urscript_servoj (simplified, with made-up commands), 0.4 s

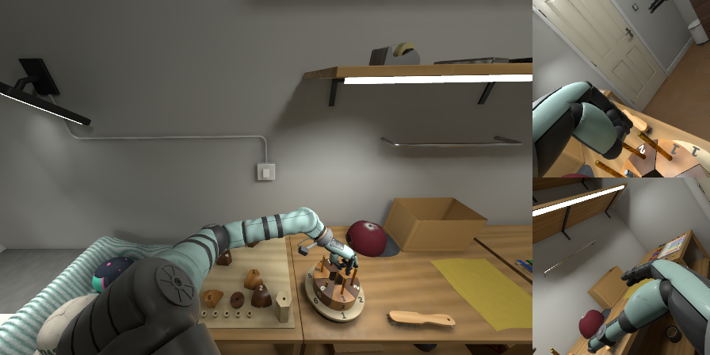R joints -33 25 9 127 120 -29 11, 320 -274 1075, 49 87 -2, 87 -49 6, 81, tips 13 -10 103, 18 89 104, 3 90 105. L joints 34 48 -35 92 115 -61 -29, 475 144 1013, 4 -34 -94, -37 87 -33, 0, tips 18 -37 68, 14 -40 105, 5 -36 63. Torso joints 379. Base. Head 46 28. Camera 64 65 1538, 60 64 -48, 72 -69 -1
right: servoj([-0.5742, 0.4355, 0.1583, 2.2152, 2.0874, -0.5000, 0.1976])
right: rq_move(0)
right: set_thumb([0.013, -0.010, 0.103])
right: set_index([0.018, 0.089, 0.104])
right: set_middle([0.003, 0.090, 0.105])
left: servoj([0.5939, 0.8315, -0.6029, 1.6064, 2.0048, -1.0706, -0.5034])
left: rq_move(255)
left: set_thumb([0.018, -0.037, 0.068])
left: set_index([0.014, -0.040, 0.105])
left: set_middle([0.005, -0.036, 0.063])
set_torso([0.379])
set_base([0.000, 0.000, 0.0000])
set_head([0.8090, 0.4887])

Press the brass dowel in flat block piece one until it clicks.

right: servoj([-0.5738, 0.4351, 0.1587, 2.2140, 2.0886, -0.5013, 0.1970])
left: servoj([0.5878, 0.8230, -0.6020, 1.5960, 2.0048, -1.0684, -0.5188])
left: rq_move(253)
left: set_middle([0.005, -0.036, 0.062])
set_head([0.8077, 0.4885])
